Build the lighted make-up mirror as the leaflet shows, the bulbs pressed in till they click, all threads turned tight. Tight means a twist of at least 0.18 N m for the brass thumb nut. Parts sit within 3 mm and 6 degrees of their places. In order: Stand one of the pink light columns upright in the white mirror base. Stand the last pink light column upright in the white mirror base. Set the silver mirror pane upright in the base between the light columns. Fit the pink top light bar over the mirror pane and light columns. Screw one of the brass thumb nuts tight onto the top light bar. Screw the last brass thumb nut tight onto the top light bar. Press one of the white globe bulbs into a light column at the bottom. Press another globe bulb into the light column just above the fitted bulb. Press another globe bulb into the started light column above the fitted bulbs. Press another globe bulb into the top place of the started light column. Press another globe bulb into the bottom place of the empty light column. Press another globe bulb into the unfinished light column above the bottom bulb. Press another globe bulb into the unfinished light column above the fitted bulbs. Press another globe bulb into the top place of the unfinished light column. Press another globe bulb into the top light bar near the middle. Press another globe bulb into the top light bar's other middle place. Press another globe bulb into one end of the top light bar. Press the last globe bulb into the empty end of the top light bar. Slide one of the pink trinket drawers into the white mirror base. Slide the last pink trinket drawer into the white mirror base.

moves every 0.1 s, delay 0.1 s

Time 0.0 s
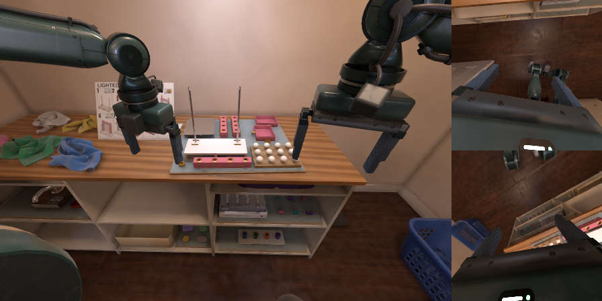C536 R548552314500600500405500531110e606510269 L458565336500600500596500471110e399496292 E518536

hold
E491501
E467505
E435510
E402515
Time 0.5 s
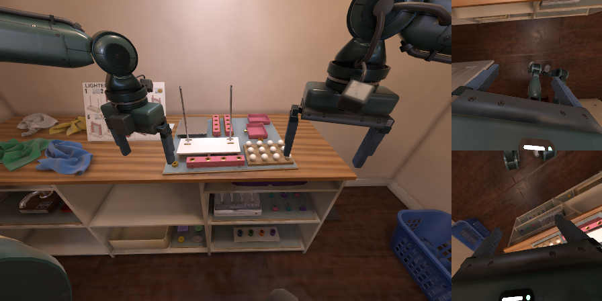C537 R542551318500600500403500523110e603510277 L450565332500600500598500478110e394496284 E514537

E379518
E368520
E373519
E392517
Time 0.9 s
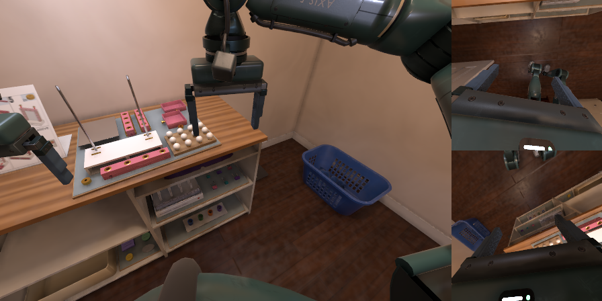C541 R493550327500600500404500473110e567508321 L406563295500600500596500529110e381494226 E484541

E423512
hold
hold
hold
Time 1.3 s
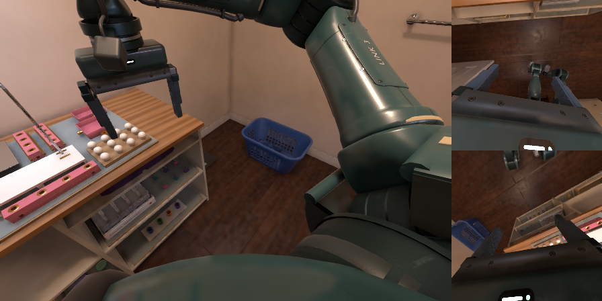C544 R463549320500600500418500443110e534507338 L390562262500600500582500558110e389493188 E466544

hold
hold
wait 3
L497499499501499500500
L492499497503496500500
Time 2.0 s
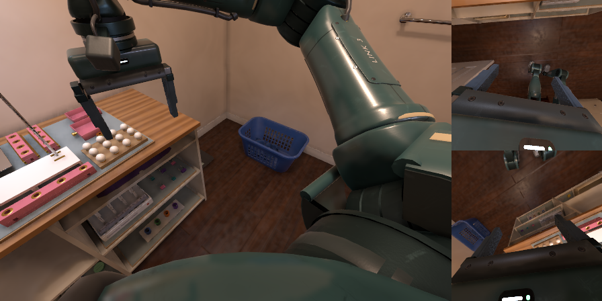C544 R461549320500600500418500442110e533507339 L390562260500600500581500559110e390493187 E465544

L486498494505493499500
L481498492507491499500e499512477
L478500490509489499500e499517472
L477502489511487498500e498524469
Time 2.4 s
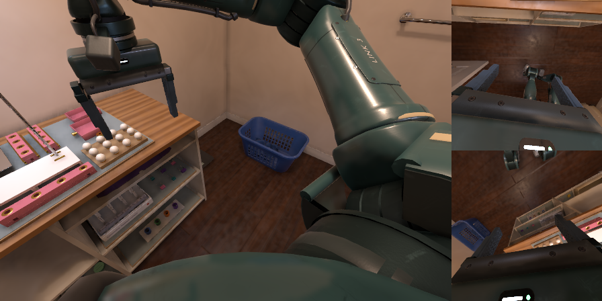C544 R461549320500600500418500442110e533507339 L383562257500600509574494567110e389497180 E465544

L476504490512487496500e497531468
L478508492513487495500e497538470
L482513496513487494500e496544475
L487516502514488492500e496548480
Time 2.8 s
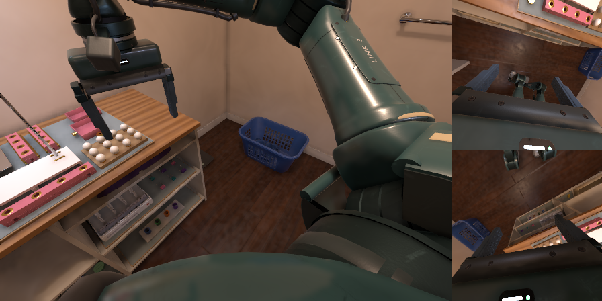C544 R461549320500600500418500442110e533507339 L373565253503596528558475578110e388511166 E465544

L492518509514491491500
L498519516513493491500
L504518524513495491500e493553505
L510516531512498492500e493553513
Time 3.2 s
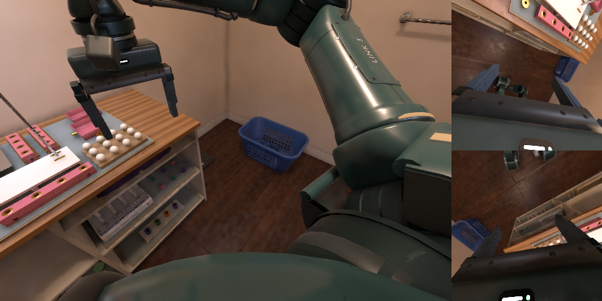C544 R461549320500600500418500442110e533507339 L371573258511587548543453577110e386532160 E465544

L515513536511500492500e493545520
L519508538510502493500e494537523
L522504537509503494500e495532525
L522501534508503496500e496525525
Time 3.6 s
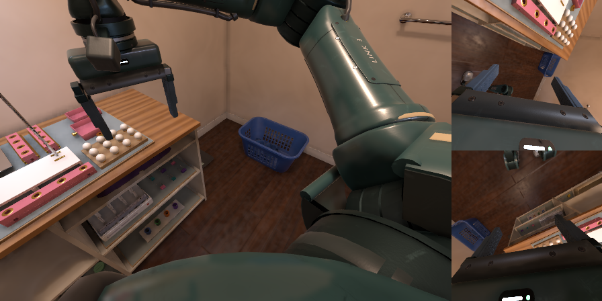C544 R461549320500600500418500442110e533507339 L378578275521576561537436567110e383553168 E465544

L520500529506503497500e497519521
L517498523505503498500e497512519
L512498516503503498500e498508514
L506499508
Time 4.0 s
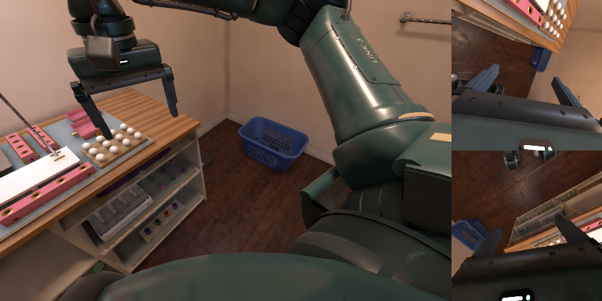C544 R462549320500600500418500442110e533507339 L387578287527570566537429560110e381562178 E465544

hold
hold
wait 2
R498502498498502501500
R494504495496505503500
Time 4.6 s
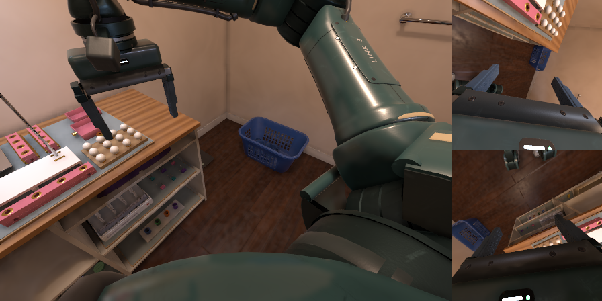C544 R461549320500600500418500442110e533507339 L388578288528569566537429559110e381563181 E465544

R491507493493507505500
R488509490490510507500
R485510486487514508500
R481509483484517509500e505512505
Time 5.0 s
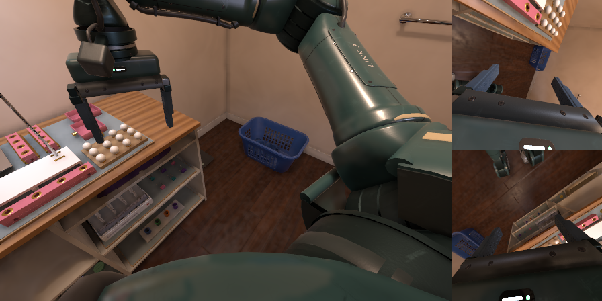C544 R458552317493599490413489452110e533511340 L388578288528569566537429559110e381563181 E465544

R478508482480520510500e507513505
R477506482477523510500
R475503482473526509500
R473499483470529507500
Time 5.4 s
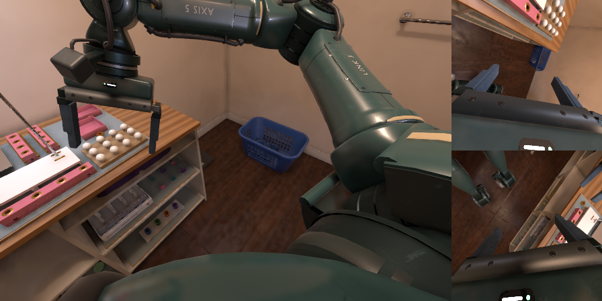C544 R449555309473591468406467486110e536517343 L388578288528569566537429559110e381563181 E465544

R472495487467530506500e510521505
R472491493463532505500
R473489500459533503500
R475487507457533502500
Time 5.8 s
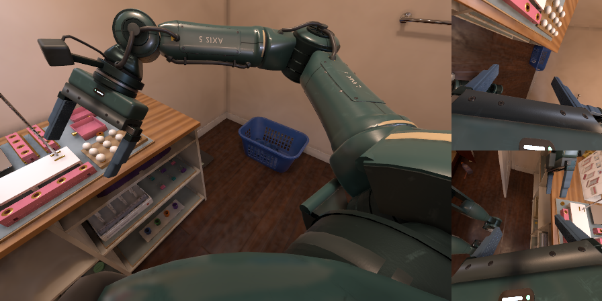C544 R438554304449569449414465538110e540527345 L388578288528569566537429559110e381563181 E465544

R478486516455533501500
R481487526453533500500
R485490534452531500500
R490494541451530501500
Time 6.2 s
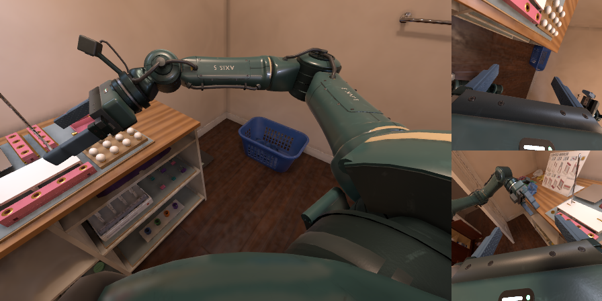C544 R427548310418528450453516587110e546537346 L388578288528569566537429559110e381563181 E465544

R496499546452529502500
R502504550454528502500
R507510551457527503500e516519496
R512515550459525504500e514518495
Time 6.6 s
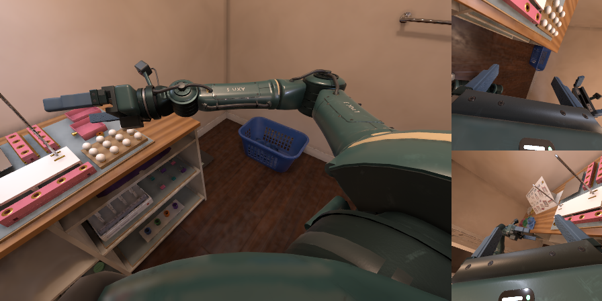C544 R425548329402501482489575566110e553547345 L388578288528569566537429559110e381563181 E465544

R516518548462523505500e514515495
R519520544466522506500e512512495
R520521538471520506500e511512495
R521521533475518505500e510508496 L500500500
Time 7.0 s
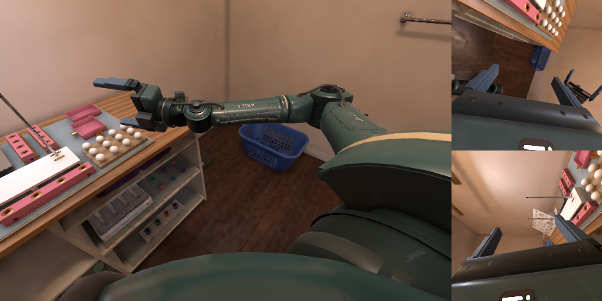C544 R431555350402494520498599516110e560554343 L388578288528569566537429559110e381563181 E465544

R520520527479515505500e508507496
R517517521484513504500e506505497
R514513516488510503500e505503498
R509509511492507502500
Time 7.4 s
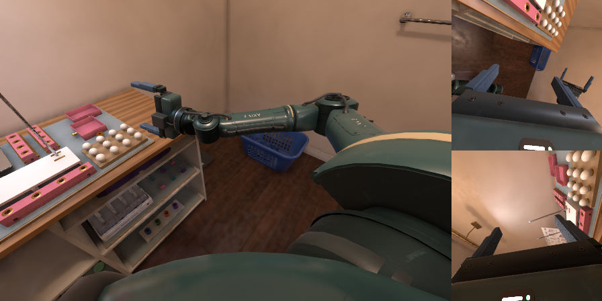C544 R440564362410498544490598484110e564557341 L388578288528569566537429559110e381563181 E465544

R505505505496503501500
hold
hold
hold
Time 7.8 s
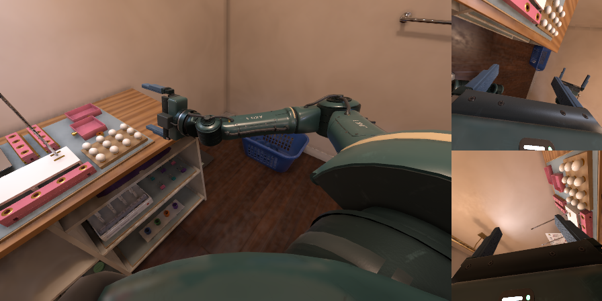C544 R442566365413500549487597477110e565558341 L388577288528569566537429559110e381563181 E465544

B500500501
B501498505
B503495512
R500500501 B506492519
B508489527
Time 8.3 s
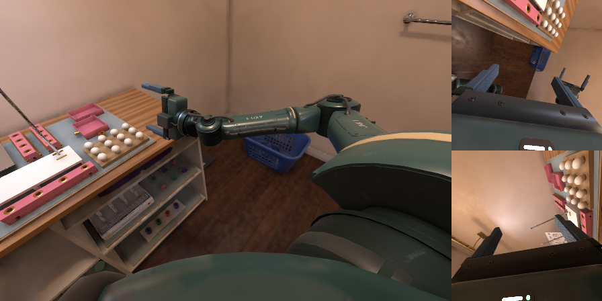C544 R442566365413500549487597478110e565558341 L388577288528569566537428559110e381563181 E465544

B510487534
B511484541
B513481547
B515479553
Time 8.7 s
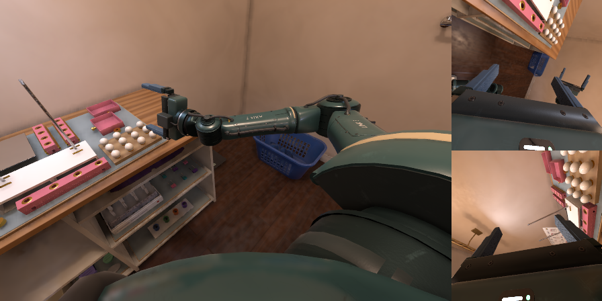C544 R442566365413500549487597478110e565558341 L388577288528569566537428559110e381563181 E465544

B517477559
B519476564
B520474569
B521472572
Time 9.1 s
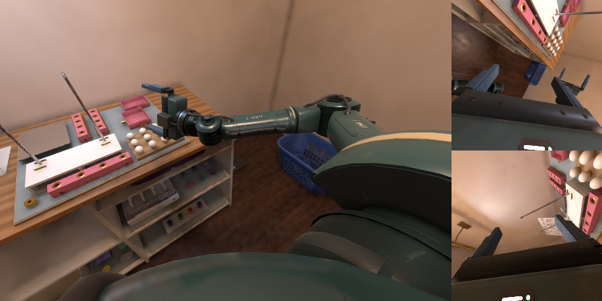C544 R442566365413500549487597478110e565558341 L388577288528569566537428559110e381563181 E465544

B522471575
B523470578
B524470581
B524469582
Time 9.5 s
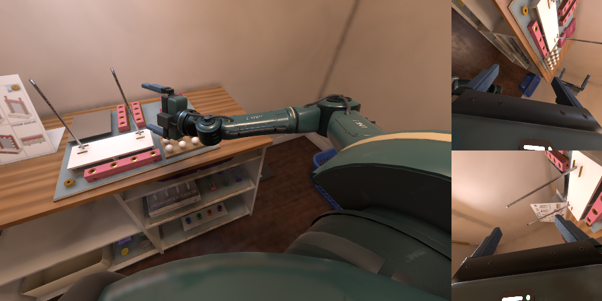C544 R442566365413500549487597478110e565558341 L388577288528569566537428559110e381563181 E465544

B524469582
B525469582
B525469582
B524469581
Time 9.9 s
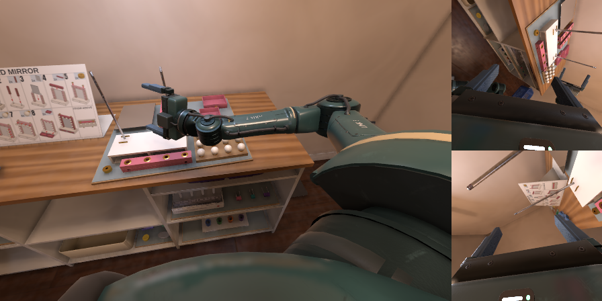C544 R442566365413500549487597478110e565558341 L388577288528569566537428559110e381563181 E465544

B523470580
B522471577
B521472572
B520473569
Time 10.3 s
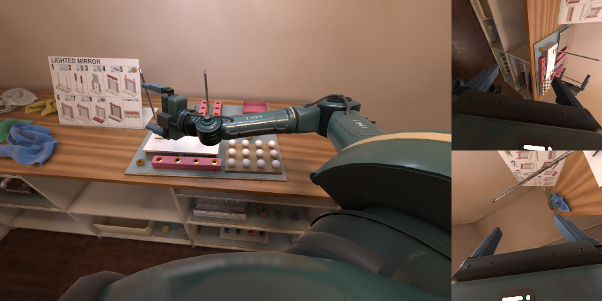C544 R442566365413500549487597478110e565558341 L388577288528569566537428559110e381563180 E465544

B519475564
L500500500 B517478559
B516480554
B514481548
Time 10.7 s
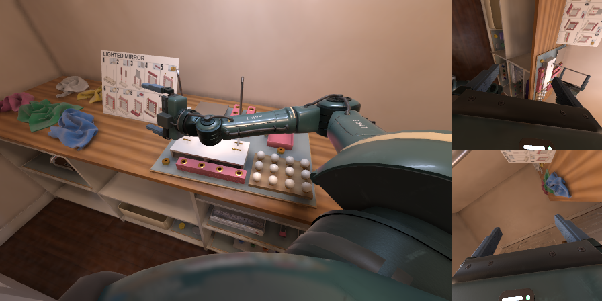C544 R442566365413500549487597478110e565558341 L388577288528569566537428559110e381563180 E465544

B511483541
B509486535
B508489528
B506492521
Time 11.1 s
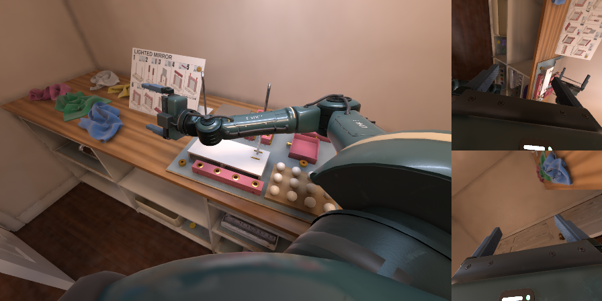C544 R442566365413500549487597478110e565558341 L388577288528569566537429559110e381563181 E465544

B504495513
B501498506
hold
hold
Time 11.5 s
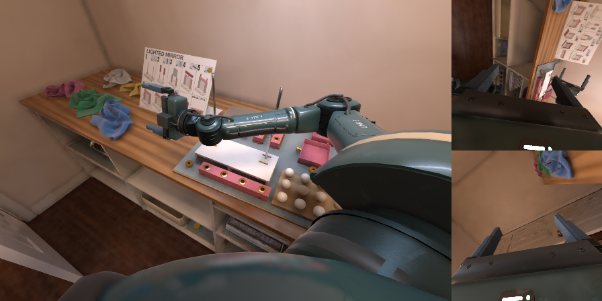C544 R442566365413500549487597478110e565558341 L388577288528569566537429559110e381563181 E465544

hold
hold
R507491499494501500460 L498489498500500507460
R515481498487501500460 L497476497500499516460
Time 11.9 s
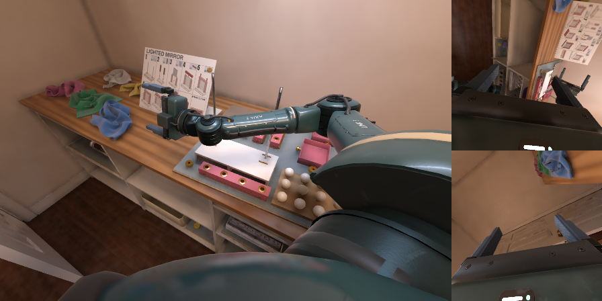C544 R443566365413501549487596476109e565558341 L388577288527570566538429559110e381563181 E465544

R525469497481502500460 L495462495500499524460
R531463496475503501460 L494454493499499530460
R534461496472504501467 L493451492497499532462
R534463497471505500500 L493452493495499530500
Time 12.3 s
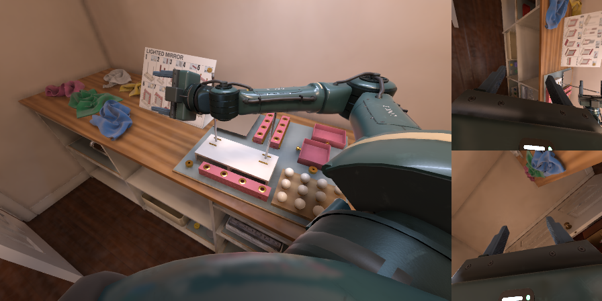C544 R454552364415516550485584448073e574545340 L385559285498576565561449561079e378556184 E465544

R535466499470506500500 L493452493493499529500
R538469501467509500500 L493451492492499529500
R539474503466511500500 L495458493492499525500e495468525
R539480504466513500500 L496469495494500518500e498469513
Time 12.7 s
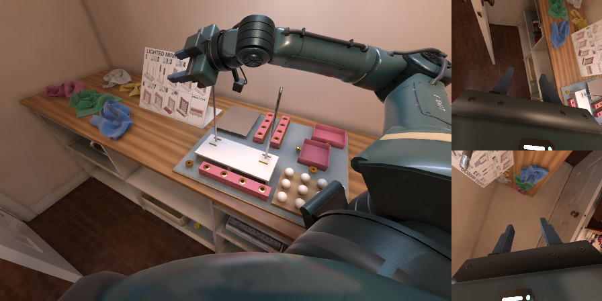C544 R470537365421539548476552418054e586533334 L382538282464574557575487565054e374547198 E465544

R539488506467515499500 L497482497496500510500e499479505
R538494509468516498500
R539501512469519498500 L499499500
R539508515471521497500 L500501500500500500500
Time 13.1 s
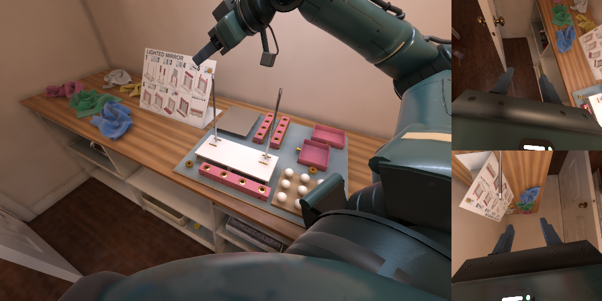C544 R488532368433562540456509411054e591530330 L381532281454571553576500565054e374538202 E465544

R540515517472522496500 L500500500
R541522519473523496500
R542529520475524495500
R543535522476526494500
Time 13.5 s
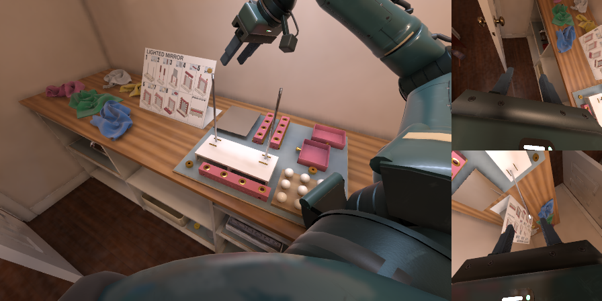C544 R506540376449580530428479434054e593530329 L381532281454571553576500565054e374538202 E465544

R542541523479526493500
R542545523482525492500
R541547522484524492500
R539549522486524492500
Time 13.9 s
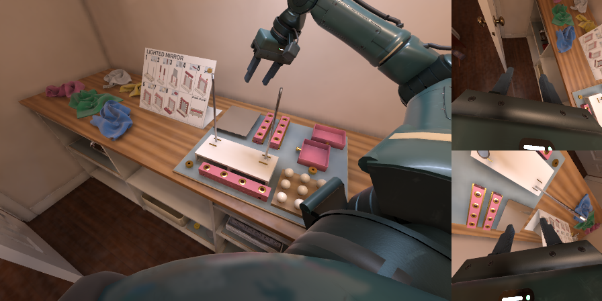C544 R525558386468593519407474475054e594533328 L381532281454571553576500565054e374538202 E465544

R537550522488522492500e498503501
R536551520489521492500
R536551520491520492500
R535552519493519492500
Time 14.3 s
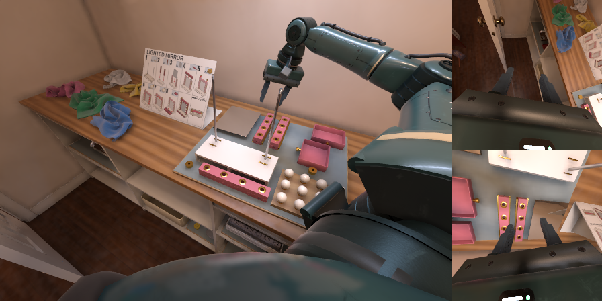C544 R541581395485598509402484512054e593535329 L381532281454571553576500565054e374538202 E465544

R532549518494518493500
R529544517494516493500
R524535513495513494500
R517525509497509496500e489503508
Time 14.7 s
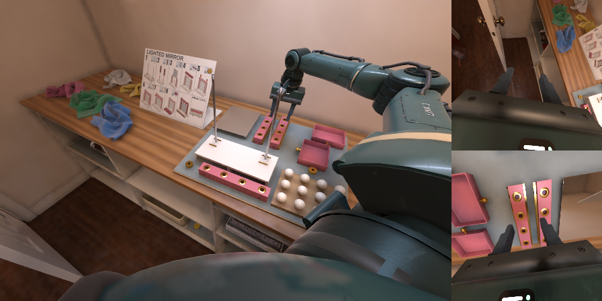C544 R554600402496600502407495535054e588539333 L381532281454571553576500565054e374538202 E465544

R509513505499505498500
R503504503
hold
hold
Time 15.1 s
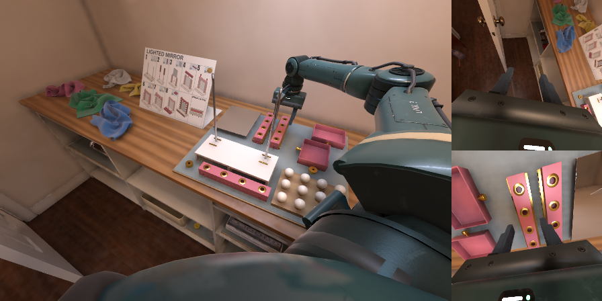C544 R559606405500600500410500544054e584540335 L381532281454571553576500565054e374538202 E465544

hold
R500501500
R500509500
R500518500
R501524500
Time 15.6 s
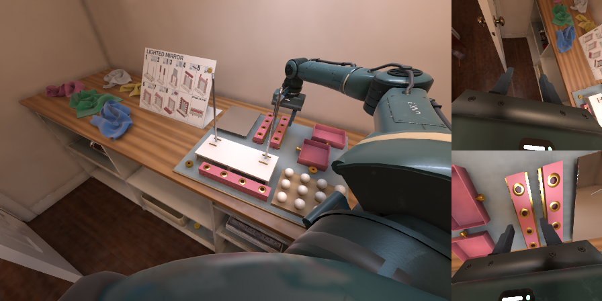C544 R559609405500600500410500544054e584540335 L381532281454571553576500565054e374538202 E465544

R501526501
R501523501
R501518500500500500460
R501509500500500500460
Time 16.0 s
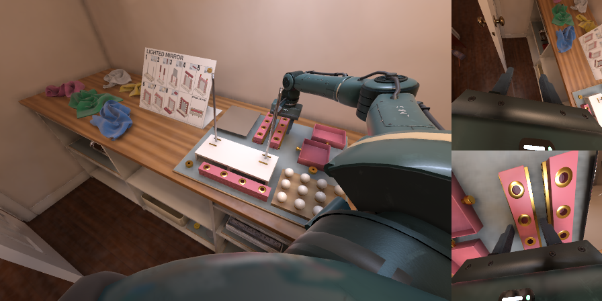C544 R559619405500600500410500543054e582544336 L381532281454571553576500565054e374538202 E465544

R500502500500500500460
R500500500500500500490
R500501500500500500490
R500500500500500500490
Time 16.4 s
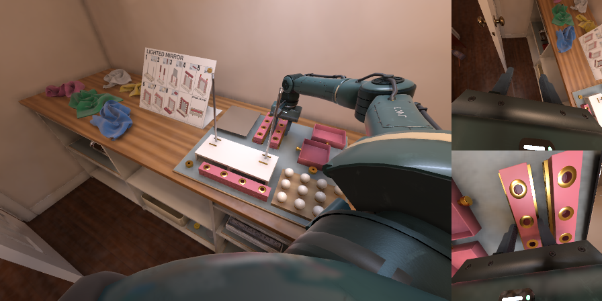C544 R559620405500600500410500543042e582545336 L381532281454571553576500565054e374538202 E465544

R501501500500500499463
hold
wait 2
R500499500
R500490500500500500500
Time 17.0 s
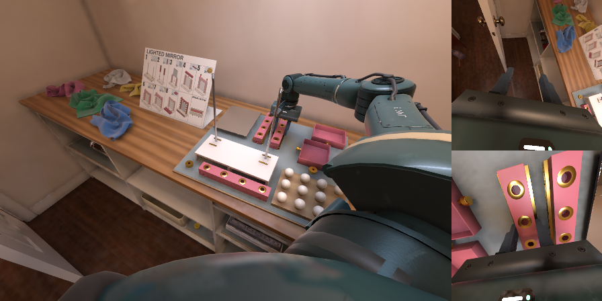C544 R559620405500600500410500543036e582545336 L381532281454571553576500565054e374538202 E465544

R498477499
R490464494
R480457487
R470457480e509485495 Le499500500
